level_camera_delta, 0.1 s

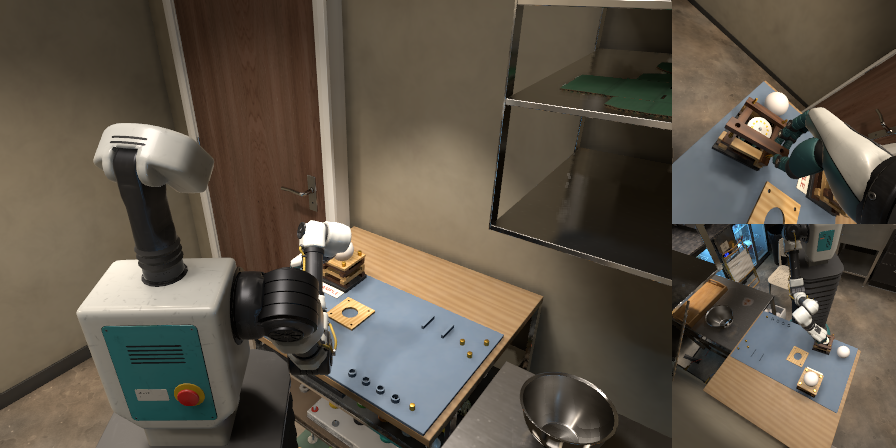R -128 850 1165, -1 100 1, -81 -1 58, 12, tips 15 32 125, 24 59 126, 6 59 125, -10 43 56, -22 41 51. Base. Camera 983, -2 48 87, 100 5 0

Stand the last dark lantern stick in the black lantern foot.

R500506500500500499488t501510497i499494498m499496498r500500500l501499500 B500500500
